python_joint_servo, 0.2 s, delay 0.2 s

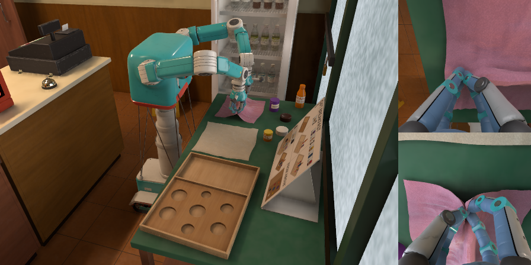R joints 109 44 -107 101 107 -62 -60, 453 -126 41, 0 0 -100, -66 75 -1, 0, tips 0 1 123, 14 0 118, 0 13 123, -9 0 119. L joints 102 35 -95 92 -78 71 27, 463 65 43, 0 1 -100, 67 -74 0, 0, tips 0 2 125, 8 0 129, 0 -8 125, -12 0 126. Torso joints 347. Base. Camera 629 -1520 841, -22 80 -55, 97 25 -3
right.servo_j([1.898, 0.763, -1.864, 1.771, 1.865, -1.077, -1.051])
right.gripper.move(0.000)
right.move_thumb(0.000, 0.001, 0.123)
right.move_index(0.014, 0.000, 0.118)
right.move_middle(0.000, 0.013, 0.123)
right.move_ring(-0.009, 0.000, 0.119)
left.servo_j([1.782, 0.602, -1.653, 1.604, -1.360, 1.247, 0.467])
left.gripper.move(0.000)
left.move_thumb(0.000, 0.002, 0.125)
left.move_index(0.008, 0.000, 0.129)
left.move_middle(0.000, -0.008, 0.125)
left.move_ring(-0.012, 0.000, 0.126)
torso.move(0.347)
base.move(0.000, 0.000, 0.000)

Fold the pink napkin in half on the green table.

right.servo_j([1.905, 0.769, -1.857, 1.771, 1.873, -1.087, -1.054])
right.move_thumb(0.000, 0.013, 0.115)
right.move_index(0.013, 0.000, 0.118)
right.move_middle(0.000, -0.005, 0.113)
right.move_ring(-0.002, 0.000, 0.116)
left.servo_j([1.789, 0.604, -1.647, 1.604, -1.353, 1.255, 0.466])
left.move_thumb(0.000, -0.014, 0.115)
left.move_index(-0.020, 0.000, 0.113)
left.move_middle(0.000, 0.013, 0.112)
left.move_ring(0.009, 0.000, 0.112)
